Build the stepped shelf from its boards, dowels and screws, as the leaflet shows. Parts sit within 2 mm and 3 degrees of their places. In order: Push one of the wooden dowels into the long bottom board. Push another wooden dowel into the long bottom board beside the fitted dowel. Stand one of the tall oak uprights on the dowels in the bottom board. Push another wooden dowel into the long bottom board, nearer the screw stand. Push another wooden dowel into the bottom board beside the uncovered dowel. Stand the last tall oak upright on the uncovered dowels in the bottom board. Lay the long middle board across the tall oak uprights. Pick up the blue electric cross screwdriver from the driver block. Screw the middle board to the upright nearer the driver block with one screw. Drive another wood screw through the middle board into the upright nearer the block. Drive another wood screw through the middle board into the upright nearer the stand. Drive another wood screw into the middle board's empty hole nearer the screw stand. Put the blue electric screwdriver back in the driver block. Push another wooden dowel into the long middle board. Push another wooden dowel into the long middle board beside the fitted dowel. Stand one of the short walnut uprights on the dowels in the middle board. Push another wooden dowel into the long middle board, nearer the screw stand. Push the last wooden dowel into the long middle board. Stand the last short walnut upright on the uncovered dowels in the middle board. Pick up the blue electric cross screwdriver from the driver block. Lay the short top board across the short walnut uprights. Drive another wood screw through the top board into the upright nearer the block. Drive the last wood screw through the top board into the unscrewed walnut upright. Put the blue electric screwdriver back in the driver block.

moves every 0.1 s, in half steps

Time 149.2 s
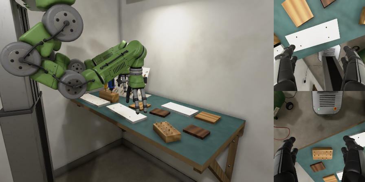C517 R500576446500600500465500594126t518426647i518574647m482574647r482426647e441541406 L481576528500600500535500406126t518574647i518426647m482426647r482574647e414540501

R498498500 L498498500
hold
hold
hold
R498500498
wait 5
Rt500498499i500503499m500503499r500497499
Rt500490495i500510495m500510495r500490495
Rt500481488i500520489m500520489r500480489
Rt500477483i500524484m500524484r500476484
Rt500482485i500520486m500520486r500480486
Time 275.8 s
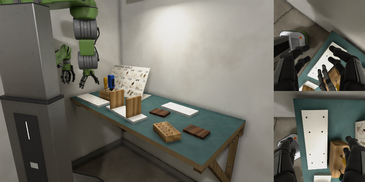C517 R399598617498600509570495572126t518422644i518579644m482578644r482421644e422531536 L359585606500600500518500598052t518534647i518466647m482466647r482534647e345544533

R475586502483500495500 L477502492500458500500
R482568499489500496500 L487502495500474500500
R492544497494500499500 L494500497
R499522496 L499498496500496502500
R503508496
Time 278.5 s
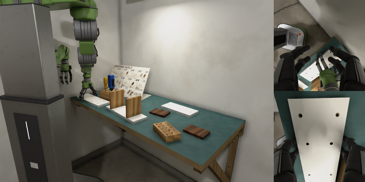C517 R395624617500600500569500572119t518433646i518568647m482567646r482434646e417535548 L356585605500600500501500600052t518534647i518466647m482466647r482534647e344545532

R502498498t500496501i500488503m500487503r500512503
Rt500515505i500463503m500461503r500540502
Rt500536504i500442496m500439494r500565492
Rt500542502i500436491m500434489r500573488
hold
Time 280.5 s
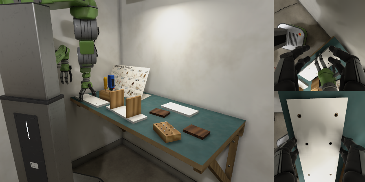C517 R393624615500600500569500572113t518434648i518563648m482563647r482434647e416536545 L356585605500600500501500600052t518534647i518466647m482466647r482534647e344544532

R490494486t500510502i500483502m500482502r500520503e497506493
R497496493t500499500i500501500m500501500r500499500e498502502
Rt500499500i500501500m500501500r500499500
Rt500499500i500501500m500501500r500498500
Rt500499500i500501500m500501500r500498500
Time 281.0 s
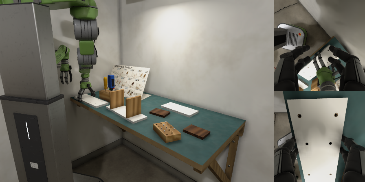C517 R392624614500600500569500572119t518431648i518565647m482565647r482431646e416537544 L356585605500600500501500600052t518534647i518466647m482466647r482534647e344544532

Rt500495500i500506501m500506501r500495501
Rt500492498i500510499m500510499r500493499
Rt500495498r500495499
hold
hold
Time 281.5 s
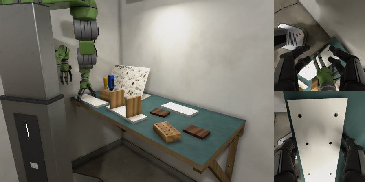C517 R392624614500600500569500572126t518424646i518575646m482575646r482424646e416537544 L356585605500600500501500600052t518534647i518466647m482466647r482534647e344544532

R505498493i500501499
R510498488
R518498481
R523498476
R530498469
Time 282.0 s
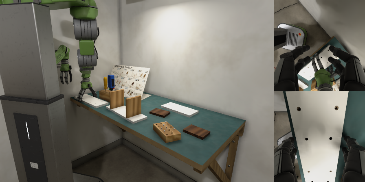C517 R395623611500600500569500572126t518424646i518576646m482575646r482424646e418540540 L356585605500600500501500600052t518534647i518466647m482466647r482534647e344544532

R535498466
R532498467
R527500473
R520498479
R513498486
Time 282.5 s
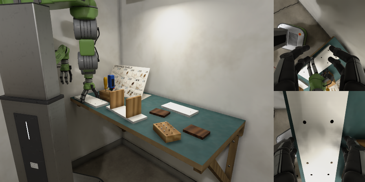C517 R402623604500600500569500572126t518424646i518576645m482575646r482424645e423544531 L356585605500600500501500600052t518534647i518466647m482466647r482534647e344544532

hold
R503500496
hold
hold
hold
R502500498500500498500
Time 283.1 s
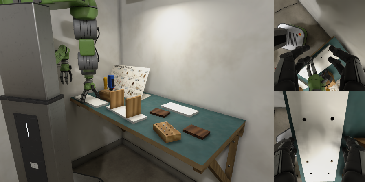C517 R403623603500600500569500572126t518424646i518576645m482575646r482424645e423544530 L356585605500600500501500600052t518534647i518466647m482466647r482534647e344544532

hold
R501502496
hold
hold
Rt500505501i500497501m500496500r500503501
R500500498t500510501i500492501m500490500r500508501
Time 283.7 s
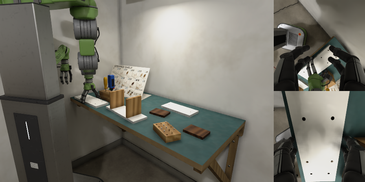C517 R403624603501600500569499572126t518425646i518576646m482575646r482424646e423544530 L356585605500600500501500600052t518534647i518466647m482466647r482534647e344544532

Rt500514501i500489501m500488500r500511501
Rt500511500i500488500m500488500r500512500
Rt500503501i500495501m500499501r500505501
R500496498500500500500t500513504i500476504m500473504r500523504
Rt500532504i500450501m500447499r500549501
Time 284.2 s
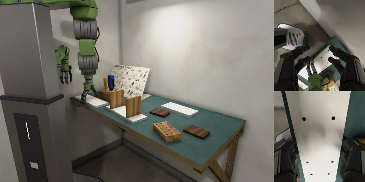C517 R403624603501600500569499572116t518434647i518566647m482566647r482434647e423544530 L356585605500600500501500600052t518534647i518466647m482466647r482534647e344544532

Rt500546500i500431492m500429489r500568492
Rt500547499r500569492
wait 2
R502492498r500568491
R502484498
R502466498
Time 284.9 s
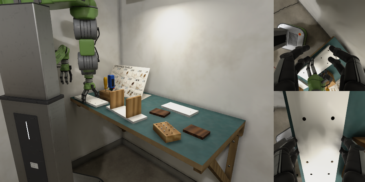C517 R403622603501600500569500572113t519435648i518564647m482564647r482435647e423544530 L356585605500600500501500600052t518534647i518466647m482466647r482534647e344544532

R503450496
R508430491504500501500
R517414485508500501500
R527400476512500502500
R536390472514500503500
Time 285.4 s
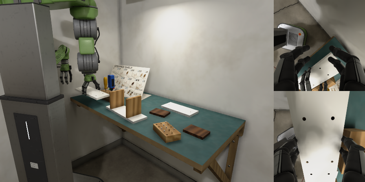C517 R407602599500600507569495572113t519435648i518564647m482564647r482435647e426541522 L356585605500600500501500600052t518534647i518466647m482466647r482534647e344544532

R538384468516500503500
R540382469518500503500
R540380469518500503500
R540380469516500501500 L502498498
R542382471516500501500 L511496498
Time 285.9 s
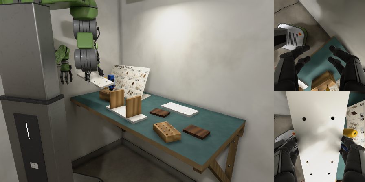C517 R418571592497597523569485571113t519435648i518564648m482564647r482435647e432534507 L356585605500600500501500600052t518534647i518466647m482466647r482534647e344544532

R544388480518500499500 L523494498
R553402498519500497500 L547486499
R564418518519502495500 L571480499e520480514
R576436542518502493500 L596474499e527470519
R588450555516502493500 L612470498
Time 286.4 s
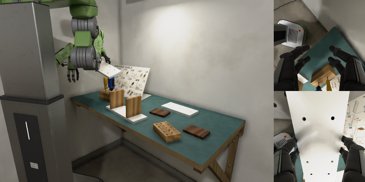C517 R434550597500592539569472567113t519435648i518564648m482564647r482435647e435533506 L374580605499600500501500600052t518534647i518466647m482466647r482534647e348540535

R597468548512502490500 L618468497500500498500
R604480533508502489500 L618468497
R612494512500502488500e532528545 L618466497e553460534
R617504495494504489500e535530543 L619466495e531466518
R620510488490504490500e522512522 L619466495e563468536
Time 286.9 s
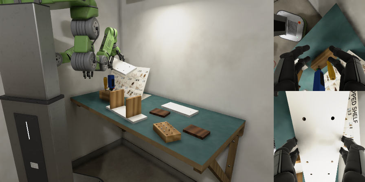C517 R463548603509592539568465565113t519435648i518564648m482564647r482435647e442536517 L405573605500600500501500600052t518534647i518466647m482466647r482534647e361532543

R621512484488504490500 L620464498
R619518481487502492500 L618464499
R616524479485502495500 L616468499
R605536471484502497500 L612470498501500496500
R594550464484502497500 L606474499
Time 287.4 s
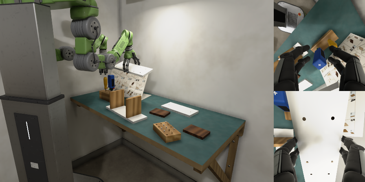C517 R494556598514596526567472568113t519435648i518564648m482564647r482435647e453533521 L437565605499600500500500600052t518534647i518466647m482466647r482534647e381523553

R575570457484502501500 L584484497
R560582452483502503500 L559494499
R542594447483500505500 L529504499
R530600447484500507500 L508506499
R522604445484500509500
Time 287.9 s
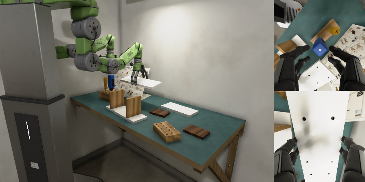C517 R508581585508599511568486572113t519435648i518564648m482564647r482435647e459540518 L449564605500600500501500600052t518534647i518466647m482466647r482534647e391520556

R522602447484500509500
R521594451486500508500
R520582457489500506500
R514558468491500504500
R506536477493500503500
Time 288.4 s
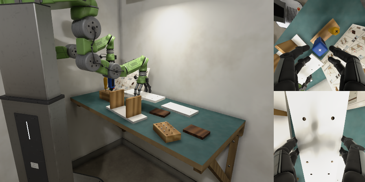C517 R513604574501600500569499572113t519435648i518564648m482564647r482435647e461546515 L449565605500600500500500600052t518534647i518466647m482466647r482534647e391520556

R502512490
R497500495
hold
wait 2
Rt500545499
R496494499
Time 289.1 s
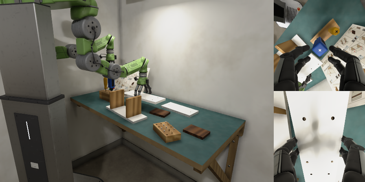C517 R513605573501600499569500573113t519435648i518564648m482564647r482435647e461547515 L448565605500600500500500600052t518534647i518466647m482466647r482534647e391520556

R494492501 L494498499
hold
hold
hold
L496502497
L496510497
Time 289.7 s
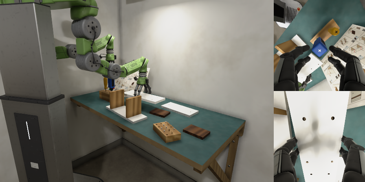C517 R513605573501600499569500573113t519435648i518564648m482564647r482435647e461547515 L448565605500600500500500600052t518534647i518466647m482466647r482534647e391520556

L496524497
L496538497500500500500
L496556497
L496572499
L496576499
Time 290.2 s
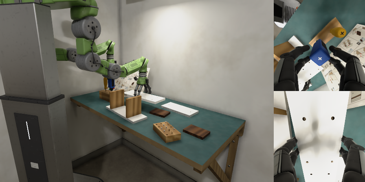C517 R513605573501600499569500573113t519435648i518564648m482564647r482435647e461547515 L448577605500600500501500600052t518534647i518466647m482466647r482534647e390527555

L496574497
L496562497
L496546497
L496526497
L496514497
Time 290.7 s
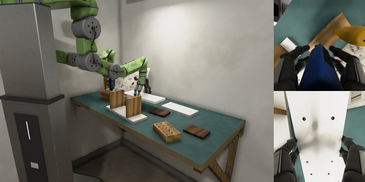C517 R513605573501600499569500573113t519435648i518564648m482564647r482435647e461547515 L448592605500600500500500600052t518534647i518466647m482466647r482534647e389534554

hold
hold
hold
Lt500495500i500505500m500505500r500495500
hold
Lt500495500i500505500m500505500r500495500
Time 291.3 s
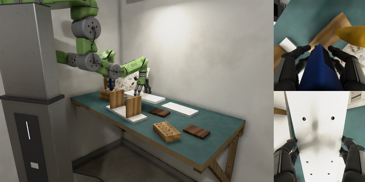C517 R513605573501600499569500573113t519435648i518564648m482564647r482435647e461547515 L448593605500600500500500600044t518530647i518470647m482470647r482531647e389534554

Lt500495500i500505500m500506500r500495500
Lt500495500i500505500m500506500r500494500
Lt500495500i500505500m500506500r500494500
Lt500495500i500505500m500506500r500494500
Lt500495500i500505500m500506500r500494500
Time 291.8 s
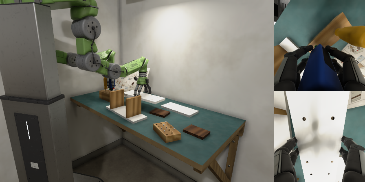C517 R513605573501600499569500573113t519435648i518564648m482564647r482435647e461547515 L448593605500600500500500600030t518522647i518476647m482478647r482523647e389534554

Lt500495500i500505500m500506500r500494500
Lt500495500i500505500m500501500r500494500
Lt500501500i500505500r500500499
Lt500486494i500520492m500523491r500479491
Lt500473487i500538480m500541478r500462479
Lt500472486i500537479m500540478r500461478
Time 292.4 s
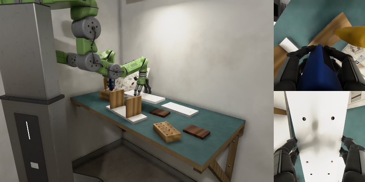C517 R513605573501600499569500573113t519435648i518564648m482564647r482435647e461547515 L448593605500600500500500600020t519518646i518482646m482482646r482519646e389534554

Lm500537479r500462479
Lm500537479
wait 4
Rt500544499m500430488r500569491 L496494499
hold
hold
hold
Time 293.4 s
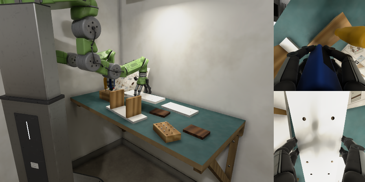C517 R513605573501600499569500573113t519435648i518564648m482564647r482435647e461547515 L448593605500600500500500600019t519517646i518482646m482482646r482518646e389534554

R505486507 L496488497
R515476517 L496478497
R526462527 L498464498
R531456532 L498450500t499474486i501538477m501539476r501461477
R527458529 L496440497t499470484i501542473m501543472r501457473
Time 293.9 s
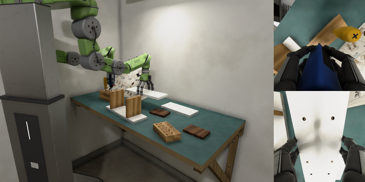C517 R519598580501600499569500573113t519435648i518564648m482564647r482435647e466542521 L448585605500600500500500600019t519517645i518482646m482482646r482518646e389532555

R520468522 L496434497t499467480i501545468m501547467r501454468
R508480510 L496432497t499466479i501547466m501548465r501452466
L496430497
L496432497
L496436497
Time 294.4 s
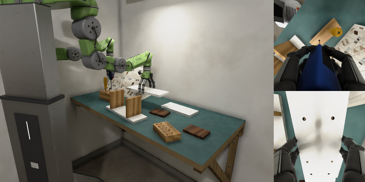C517 R521595582501600499569500573113t519435648i518564648m482564647r482435647e469539524 L448569605500600500500500600018t520516645i518482646m482482646r482517646e390524555

Re507514507 L496446497
Re507514507 L496460497
L496478497
hold
hold
hold
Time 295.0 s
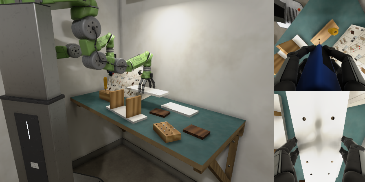C517 R521595582501600499569500573113t519435648i518564648m482564647r482435647e469540524 L448562605500600500500500600018t520516645i518482646m482482646r482517646e391519556

Re507506507
L496498497
hold
L494498497
hold
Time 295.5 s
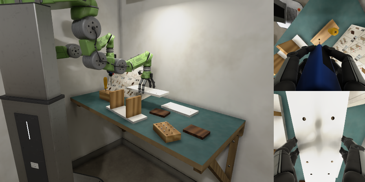C517 R521595582501600499569500573113t519435648i518564648m482564647r482435647e469540524 L448563605500600500500500600018t520516645i518482646m482482646r482517646e391519556

hold
hold
R498490498e505496505 L496490497t498467480i501547465m501548465r501453466e504484503
R498476500e505484505 L496478497i501547465m501548465r501453466e504470503
R498458500e505468505 L496460497i501547465m501548465r501453466e503462505
R496448497e503460505 L496452497500500500500i501547465m501548465r501453466e505458505
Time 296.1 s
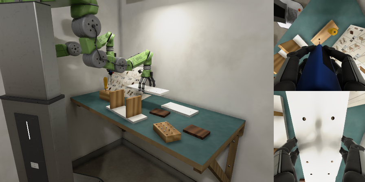C517 R521591582501600499569500573113t519435648i518564648m482564647r482435647e470537524 L448559605500600500500500600018t519516645i518482646m482482646r482517646e391515556

R494452497e504460503 L496454497i501547465m501548465r501453466e505458505
R496458497e503460505 L496460497i501547465m501548465r501453466e504460503
R496464497e503462505 L496464497i501547465m501548465r501453466e502464502
R498476498e504470503 L496478497i501547465m501548465r501453466e502474502
Re504486503 Li501547465m501548465r502453466
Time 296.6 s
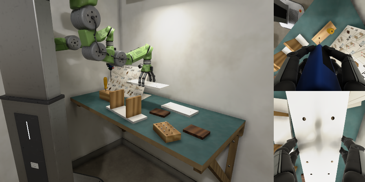C517 R521582582501600499569500573113t519435648i518564648m482564647r482435647e469528524 L448550605500600500500500600018t519516645i518482646m482482646r482517646e391506556

Li502547465m502548465r502453466
Re504498503 Li502547465m502548465r502453466e502498502
Li502547465m502548465r502453466
Li502547465m502548465r502453466
Li502547465m502548465r502453466 B497496497
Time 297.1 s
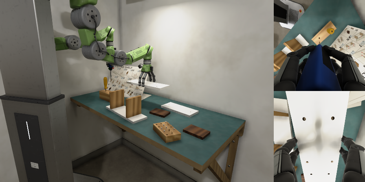C517 R521583582501600499569500573113t519435648i518564648m482564647r482435647e469528524 L448550605500600500500500600018t519516645i518482646m482482646r482517646e391506556

Li502547465m502548465r502453466 B491488490
Li502547465m502548465r502453466 B482477482
Li502547465m502548465r502453466 B474468474
R506496487 Li502547465m502548465r502453466 B468459468
Li502547465m502548465r502453466 B463454463
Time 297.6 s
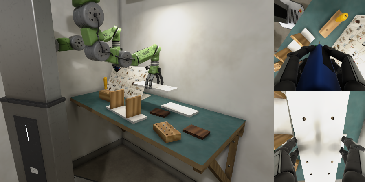C517 R537582559502600499574500567113t519435648i518564648m482564647r482435647e482528504 L466550588500600499508501600018t519516645i518482646m482482646r482517646e406506541

Li502547465m502548465r502453466 B460450460
Li502547465m502548465r502453466 B459450459
R491492502500500500500 Li502547465m502548465r502453466 B460451460
Li502547465m502548465r502453466 B462454463
Lt498467481i502547465m502548465r502453466 B467460467
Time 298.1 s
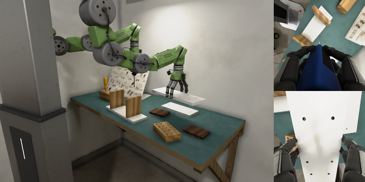C517 R566583507501600499583500556113t519435648i518564648m482564647r482435647e503528462 L500550546499600500522500598018t519516645i518482646m482482646r482517646e433506510

R494494501 Li502547465m502548465r502453466 B474467473
Li502547465m502548465r502453467 B481476480
Li502547465m502548465r502453467 B489485488
Li502547465m502548465r502453467
Li502547465m502548465r502453467
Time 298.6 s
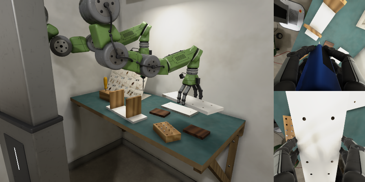C517 R576583483500600500586500550113t519435648i518564648m482564647r482435647e510528443 L512550526499600500528500596018t519516645i518482646m482482646r482517646e443506495

Rt500543499m500429487 Li502547465m502548465r502453467 B500500500
Li502547465m502548465r502453467 B498498499
Li502547465m502548465r502453467 B497497498
Li502547465m502548465r502453467 B497496497
Li502547465m502548465r502453467 B496495496
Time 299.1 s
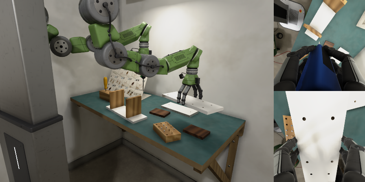C517 R576583482501600499587500550113t519435648i518564648m482564647r482435647e510528441 L513550525500600500529500596018t519516645i518482646m482482646r482517646e444506494

Li502547465m502548465r502453467 B496494496
Li502547465m502548465r502453467 B496494496
Li502547465m502548465r502453467 B496494495
Li502547465m502548465r502453467 B495494494
Li502547465m502548465r502453467 B495493494
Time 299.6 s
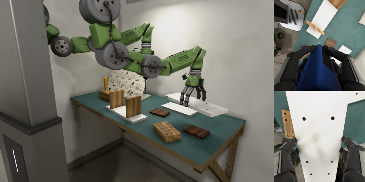C517 R579583476501600499587500549113t519435648i518564648m482564647r482435647e512528436 L516550520500600500530500595018t519516645i518482646m482482646r482517646e447506490

Li502547465m502548465r502453467 B494492494
Li502547465m502548465r502453467 B494492494
Li502547465m502548465r502453467 B493492494
Li502547465m502548465r503453467 B493492493
Li502547465m502548465r503453467 B493491493
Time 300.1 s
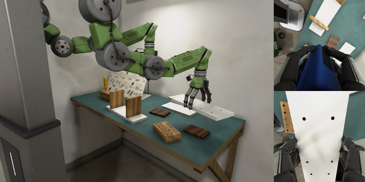C517 R582583467501600499589500546113t519435648i518564648m482564647r482435647e514528429 L520550512500600500533500595018t519516645i518482646m482482646r482517646e450506484

Li502547465m503548465r503453467 B494491493
Li503547465m503548465r503453467 B494491493
Li503547465m503548465r503453467 B493492493
Li503547465m503548465r503453467 B493491493
Li503547465m503548465r503453467 B493491493
